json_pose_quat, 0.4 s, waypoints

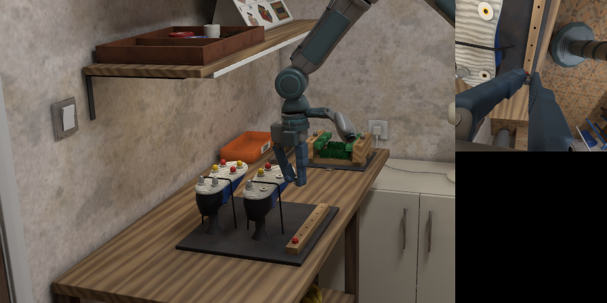R 563 -39 1001, -5 2 -100, -94 34 6, 13. Camera 476 1542 1557, 16 -94 -29, -99 -15 -5
{"arm": {"position": [0.563, -0.039, 1.001], "rotation": [0.016, 0.573, -0.819, -0.025], "gripper": 0.013}}

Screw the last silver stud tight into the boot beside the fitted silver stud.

{"arm": {"position": [0.599, -0.046, 1.022], "rotation": [0.029, 0.872, -0.488, -0.018], "gripper": 0.010}}
